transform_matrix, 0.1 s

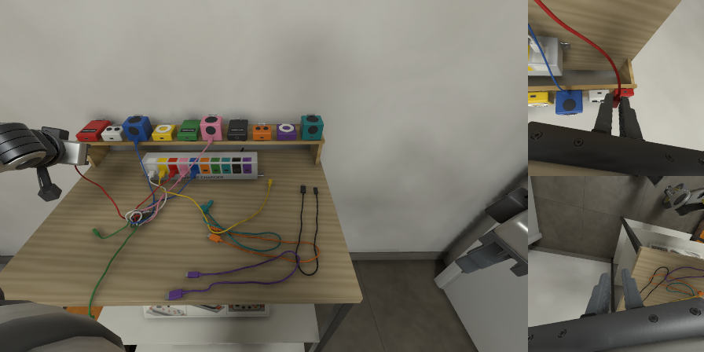R 392 -167 194, 11 14 -98, -78 63 0, 19. L 336 643 168, 54 59 -60, -54 79 29, 11. Base. Head 25 42. Camera 116 35 503, 67 31 -67, 42 -91 0
right matrix: -0.617 -0.779 0.111 0.392 -0.767 0.627 0.139 -0.167 -0.178 0.000 -0.984 0.194; gripper: 0.019
left matrix: -0.648 -0.537 0.540 0.336 -0.163 0.790 0.590 0.643 -0.744 0.295 -0.600 0.168; gripper: 0.011
base: 0.000 0.000 0.000
head: 0.435 0.734

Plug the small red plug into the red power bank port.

right matrix: -0.617 -0.779 0.111 0.392 -0.767 0.627 0.138 -0.167 -0.177 0.000 -0.984 0.194
left matrix: -0.690 -0.526 0.497 0.338 -0.297 0.832 0.469 0.687 -0.660 0.176 -0.730 0.159; gripper: 0.000
